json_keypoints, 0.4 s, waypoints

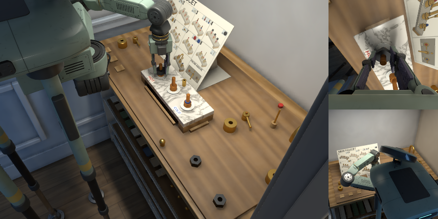R 520 42 103, 0 0 -100, 93 -36 0, 33. Base. Camera 80 -755 838, 34 59 -73, 87 -50 0
{"arm": {"points": [519.7, 41.5, 222.9, 494.7, 51.4, 103.0, 544.3, 32.5, 102.8]}, "base": [0.0, 0.0, 0.000]}

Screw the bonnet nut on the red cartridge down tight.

{"arm": {"points": [519.3, 41.6, 223.9, 517.5, 52.0, 103.9, 521.5, 31.8, 103.9]}, "base": [0.0, -0.2, 0.000]}
